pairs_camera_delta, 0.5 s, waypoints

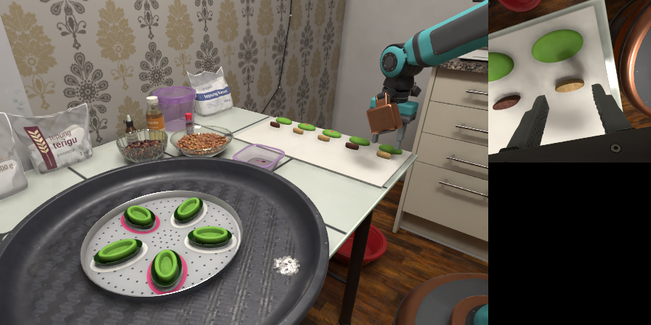R 403 -60 939, 2 89 46, 72 31 -62, 54. Camera 449, -2 -89 -46

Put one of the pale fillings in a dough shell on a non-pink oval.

position x=+2 y=+25 z=+13 rotation rx=+0.4 ry=-0.4 rz=-0.3 grip=-7
